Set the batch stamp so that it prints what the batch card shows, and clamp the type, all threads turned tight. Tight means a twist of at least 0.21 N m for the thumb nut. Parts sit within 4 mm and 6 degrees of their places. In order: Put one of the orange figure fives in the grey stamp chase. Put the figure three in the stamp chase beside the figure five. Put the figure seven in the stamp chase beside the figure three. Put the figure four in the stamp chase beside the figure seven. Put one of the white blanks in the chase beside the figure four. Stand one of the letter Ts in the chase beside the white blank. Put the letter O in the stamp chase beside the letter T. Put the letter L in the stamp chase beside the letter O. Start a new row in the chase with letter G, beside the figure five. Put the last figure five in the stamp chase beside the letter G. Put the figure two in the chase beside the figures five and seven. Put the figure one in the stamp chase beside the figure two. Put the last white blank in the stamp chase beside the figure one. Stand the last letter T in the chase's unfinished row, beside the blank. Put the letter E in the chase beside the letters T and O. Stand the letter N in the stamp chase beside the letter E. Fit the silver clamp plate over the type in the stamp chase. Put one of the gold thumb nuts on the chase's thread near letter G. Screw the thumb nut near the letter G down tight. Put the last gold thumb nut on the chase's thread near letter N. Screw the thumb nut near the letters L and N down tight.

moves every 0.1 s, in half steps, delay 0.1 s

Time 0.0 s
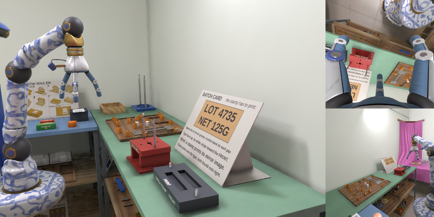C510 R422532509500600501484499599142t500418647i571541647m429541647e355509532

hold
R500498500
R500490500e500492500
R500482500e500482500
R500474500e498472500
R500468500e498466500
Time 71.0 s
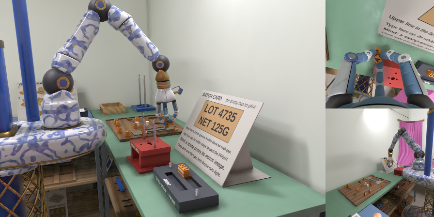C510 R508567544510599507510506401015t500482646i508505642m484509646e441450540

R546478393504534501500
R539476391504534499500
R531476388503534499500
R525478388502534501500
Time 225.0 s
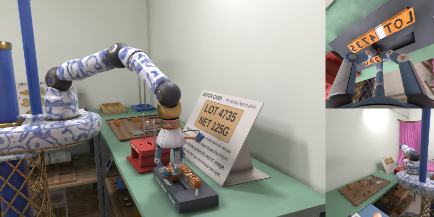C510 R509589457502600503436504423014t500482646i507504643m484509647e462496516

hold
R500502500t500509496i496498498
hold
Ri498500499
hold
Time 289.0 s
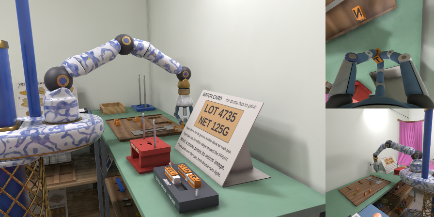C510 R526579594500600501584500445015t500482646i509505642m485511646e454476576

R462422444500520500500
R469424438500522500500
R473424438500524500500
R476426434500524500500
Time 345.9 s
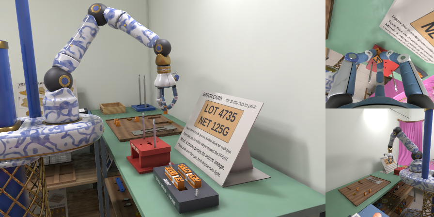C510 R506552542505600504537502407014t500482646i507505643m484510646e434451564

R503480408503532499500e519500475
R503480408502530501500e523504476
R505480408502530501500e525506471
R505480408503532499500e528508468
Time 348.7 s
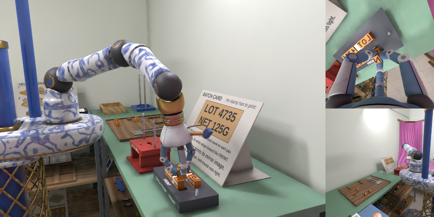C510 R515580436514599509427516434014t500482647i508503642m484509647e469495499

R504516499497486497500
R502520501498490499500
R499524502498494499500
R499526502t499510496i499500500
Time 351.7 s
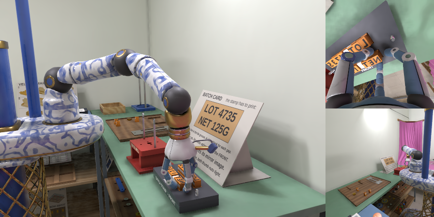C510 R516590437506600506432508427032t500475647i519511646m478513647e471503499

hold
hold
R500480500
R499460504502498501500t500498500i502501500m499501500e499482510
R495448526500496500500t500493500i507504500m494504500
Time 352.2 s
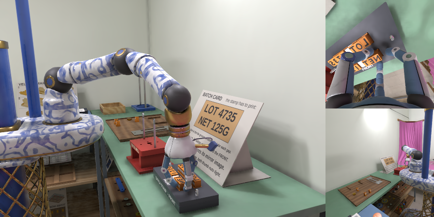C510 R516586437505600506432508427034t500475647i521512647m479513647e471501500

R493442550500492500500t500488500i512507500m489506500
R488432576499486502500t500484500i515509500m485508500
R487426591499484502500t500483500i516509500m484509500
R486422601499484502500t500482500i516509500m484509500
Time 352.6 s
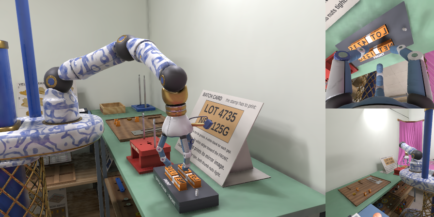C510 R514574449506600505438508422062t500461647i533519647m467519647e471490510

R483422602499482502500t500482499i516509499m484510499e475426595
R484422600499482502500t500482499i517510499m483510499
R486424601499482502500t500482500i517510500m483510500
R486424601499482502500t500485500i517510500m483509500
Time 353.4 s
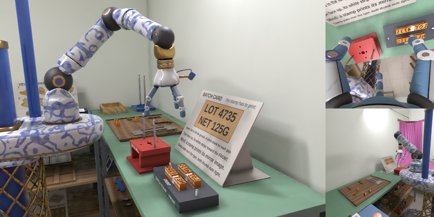C510 R507544494505600504460505409138t500423647i567539647m434538647e453459546

R482494623499478502500
R482498625499480502500
R482498625499480502500
R482500623499478502500
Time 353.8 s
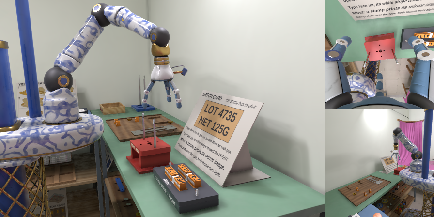C510 R502543524504600503477504403139t500423647i567539647m433538647e435451563

R481504621499478502500e451494544
R481518621499480502500
R482530619499480502500
R483544615499480502500
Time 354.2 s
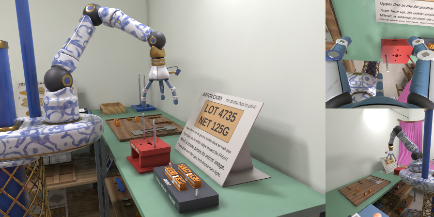C510 R499545547503600502490502401139t500423647i567539647m433538647e427451570

R485554609499480502500
R483558609502482501500
R483558609502482501500
R484558607500482500500e491536550
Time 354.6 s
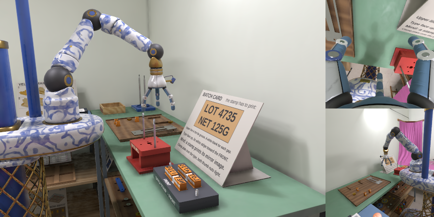C510 R494559574501600501506501400139t500423647i567539647m433538647e423456582

R485560609500482500500e490542552
R485560609500480500500e492542548
R484558607502480501500e495544545
R483558609502482501500
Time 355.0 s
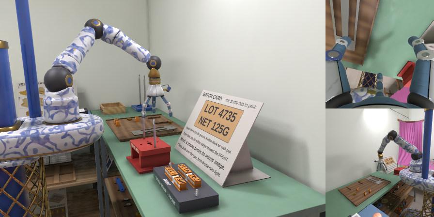C510 R491570595500600500519500402139t500423647i567539647m433538647e422464590

R484558607500482500500
R487556593501484498500
R490550577503488499500
R493536555503490499500
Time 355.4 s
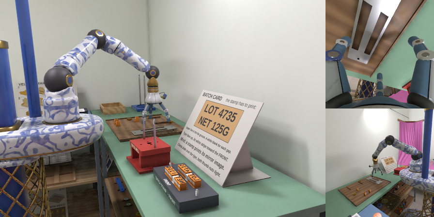C510 R487584618500600500532500405139t500423647i567539647m433538647e421478601

R496522535502494501500
R498510516
hold
hold
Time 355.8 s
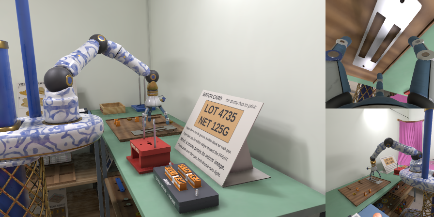C510 R487587623499600500534500406139t500423647i567539647m433538647e422481603

R501500498
hold
hold
R504518499501500498500
R506536500
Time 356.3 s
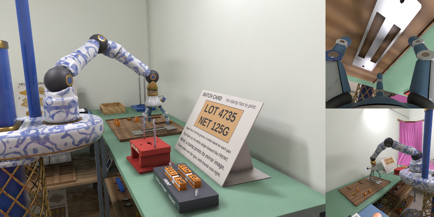C510 R487587623499600500534501406139t500423647i567539647m433538647e422481603

R504544499
R503540499
R502534501
R500526500
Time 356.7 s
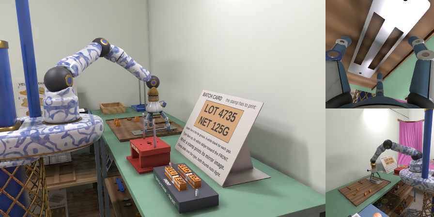C510 R488596623500600500534500406139t500423647i567539647m433538647e425486604

R501514498
Rt500504500i498499500m503499500
Rt500506500i496498500m505498500
hold
Rt500506501i495497501m506497501
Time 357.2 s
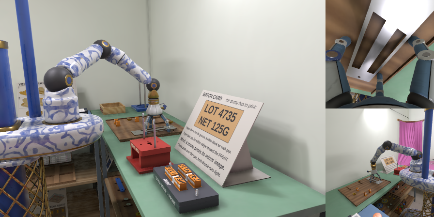C510 R488599623500600501534501406139t500423646i567539646m433538646e426487605

R500506500498500499500i494497501m507496501
Rt500505501i494496501m507496501
Ri494497501m507496501
Rt500505501i494497501m507496501
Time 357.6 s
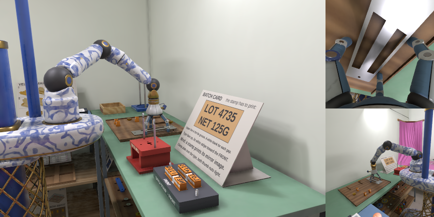C510 R488599623500600500534500406129t500426646i562536646m439535645e425487605

Ri494496501m507496501
Rt500506501m507496501
Ri494496501m507496501
Rt500506501m507496501
Rt500506501i494497501m508496502
Rt500506501i494497501
Rt500506501i494497501
Rt500506501i494497501m507496501
Ri494497501
Rt500506501
Ri494497501m507496501
Rt500506501
Ri494496501
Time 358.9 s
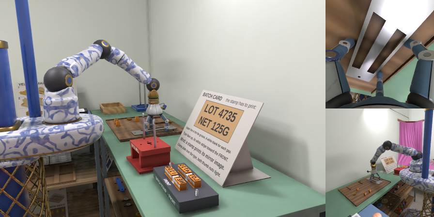C510 R488598623500600500534500406118t500431646i557533646m443533646e425487605

Rt500501500i498499500
Rm507496501
hold
Rt500502501i498499501m503498501
Rt500514502i484491502m517491502
Rt500525501i470483499m530483499
Rt500534499i460477494m541477494
Ri467479494m534479494
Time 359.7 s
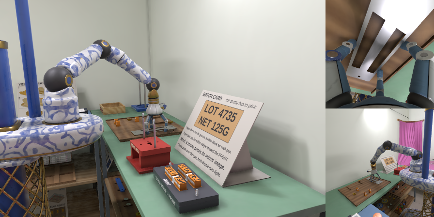C510 R488598623501600500534500406095t500435647i542529647m459529646e425487605

Rt500538495i475477493m526477493
Rt500536496i489476495m509476496
Ri492474495m504474496
Ri493473495m503473496
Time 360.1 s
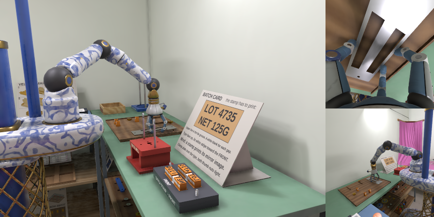C510 R488598623501600500534500406082t500435646i531528645m472528645e425487605

Ri494473496m502473497
R497502501i496473496m501473497
R497496501i497473496m499473497
R499488502i481481493m516481493e493496502
R500482500
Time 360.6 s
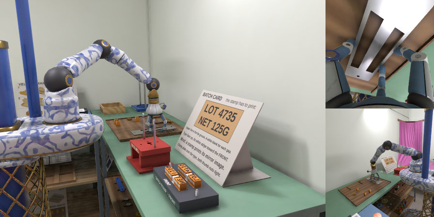C510 R488598623500600499534499406082t500433646i532526646m471525645e425487605

R500480500
R500476500
R500474500i490479494m512479493
R500474500
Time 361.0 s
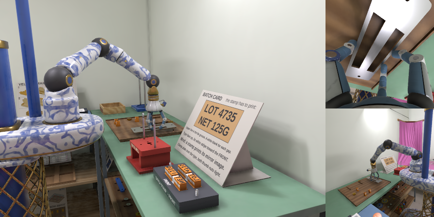C510 R488593623500600500534500406075t500436646i523528645m477528644e423485604

R500476500i492479495m509478495
R500480500i490480494m510480494
R500488500
R500494500
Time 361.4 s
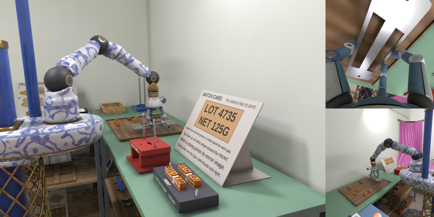C510 R488589623500600500534500406074t500436646i523528645m477528644e422482603

hold
hold
R499480491500504500500
R498462480500508500500
R496450463502514501500
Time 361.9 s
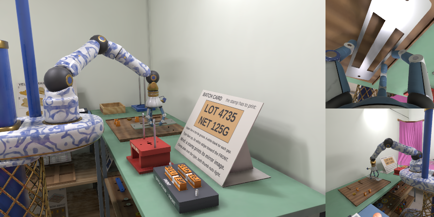C510 R488587623500600500533500406074t500436646i523528645m477528644e422481603

R493448447501518503500
R493448436499520502500
R493448430499522502500e483460475
R492448427499522502500
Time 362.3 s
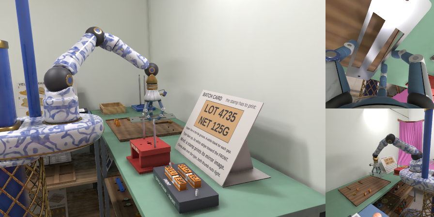C510 R487575610500600501519501402074t500436646i523528645m477528644e418469596

R492450427497522503500
R492450427497522503500
R491450429497522501500
R491450429499522502500
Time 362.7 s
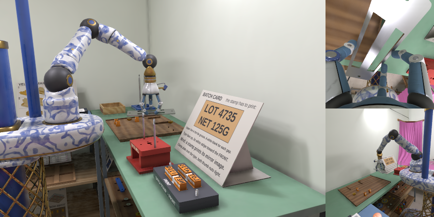C510 R485565596499600500505501400074t500436646i523528645m477528644e416462591

R493452434499522504500
R496464450497518501500
R497476465497510501500
R498486482
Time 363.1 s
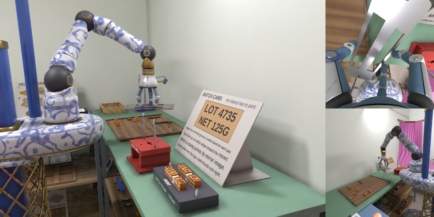C510 R484556583498600501489500401074t500436646i523528645m477528644e413455584

hold
hold
hold
R500490483498508499500
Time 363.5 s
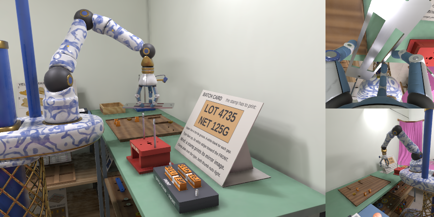C510 R483554581497600500488500401074t500436646i523528645m477528644e413454583

R498480463497516501500
R497472442499522502500
R499466423499528502500e500486481
R501466413497532501500e505488480
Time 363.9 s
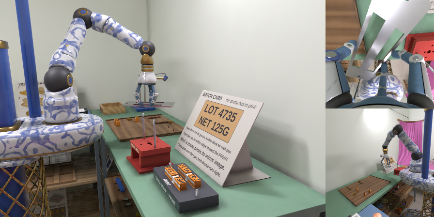C510 R483550571497600500475499403074t500436646i523528645m477528644e413451580

R503468412497532501500e512488479
R507474407497530501500e522494480
R510482406497530503500
R512490405497530503500
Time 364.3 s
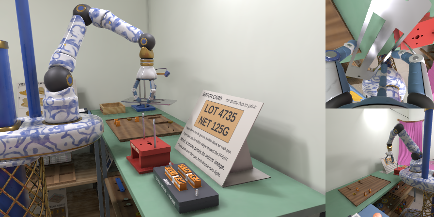C510 R484544554496600499456498410074t500436646i523528645m477528644e415450576

R515494403497530501500
R517496404497528501500
R517496404497528501500
R517498404497528501500
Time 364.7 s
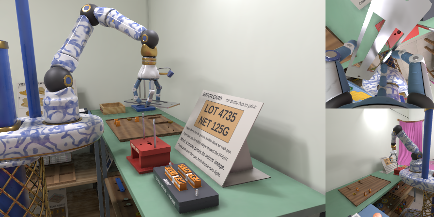C510 R487543531494600499435495424074t500436646i523528645m477528644e428451570

R519498405496528501500
R522498406496526501500
R524498409498522499500
R525500409498520499500
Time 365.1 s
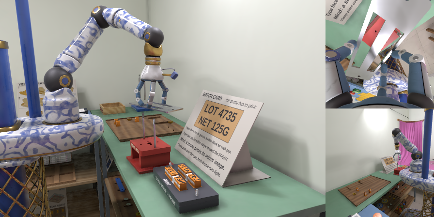C510 R492543510492600499421493439074t500436646i523528645m477528644e442456562

R527500410498518499500
R530500413496516499500
R530498415496514499500e553534451
R529498417498514499500
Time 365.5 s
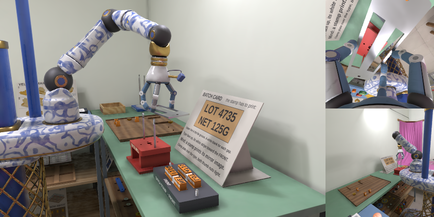C510 R498543490492600499414492450074t500436646i523528645m477528644e455463551

R529500417498514499500
R530500415498514499500
R530500415498514499500
R529500417496514499500
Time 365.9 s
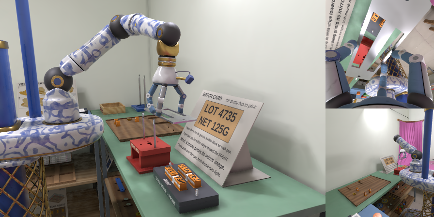C510 R504543474490600499409491459074t500436646i523528645m477528644e462469540

R528506421497512497500
R522528436499510497500
R519556452498508499500
R514576471
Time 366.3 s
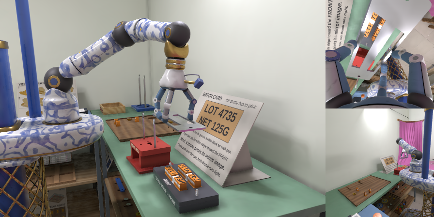C510 R510548456490599499406490468074t500436646i523528645m477528644e469480522

R508584484499500497500e520544490
R503586492
R503584497
R503578499
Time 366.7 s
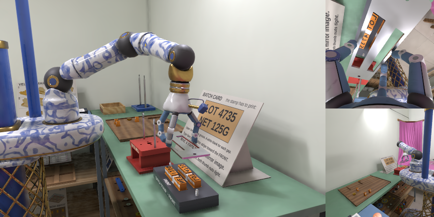C510 R511564453490600499405490469074t500436646i523528645m477528644e472488520

R500572500
R500556500
R500538500
R499520502
